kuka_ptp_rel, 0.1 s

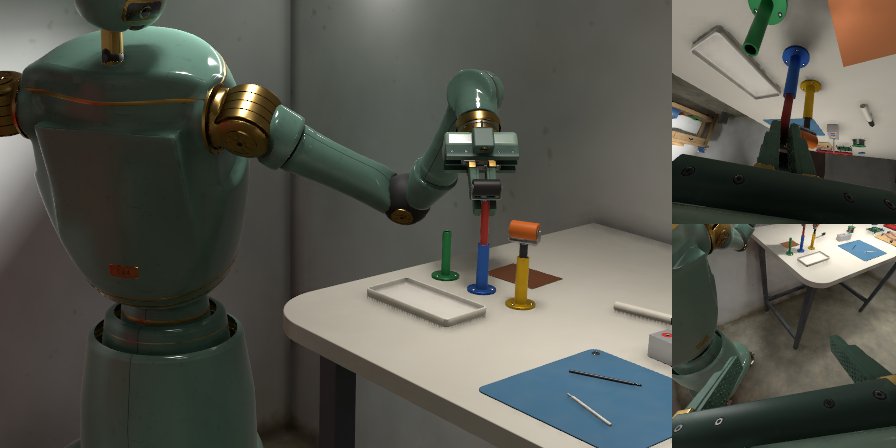R joints 93 29 -39 97 -101 114 -92, 509 -54 203, -28 76 -58, 84 49 23, 110. L joints -16 49 95 108 -145 120 126, 307 684 130, 69 23 -69, -31 95 0, 11. Torso joints 126. Camera 1919 952 561, -92 -29 -27, -30 95 1

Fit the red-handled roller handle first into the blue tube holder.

L: PTP_REL {A1 0.61, A2 -1.25, A3 -1.05, A4 0.37, A5 -0.03, A6 -1.02, A7 -0.19}
L: GRIP(0.2)
